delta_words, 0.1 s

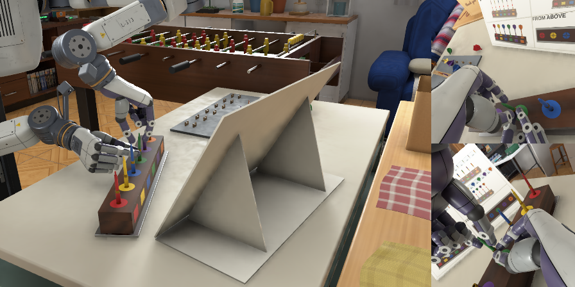R -182 375 823, 94 28 18, 18 0 -98, 0, tips 16 38 124, 17 53 126, 7 44 66, -10 42 59, -21 41 53. L -170 340 828, 2 100 0, -95 2 -31, 4, tips 15 -33 124, 16 -61 125, 6 -43 74, -10 -40 66, -22 -40 59. Base. Camera 448, 0 40 92, 100 0 0

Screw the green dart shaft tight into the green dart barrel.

R right 1 open 1t502508498i500494498m500500500r500500500l500500500 L right 1 close 1t500500500i500500500m500500499r500500500l500500500
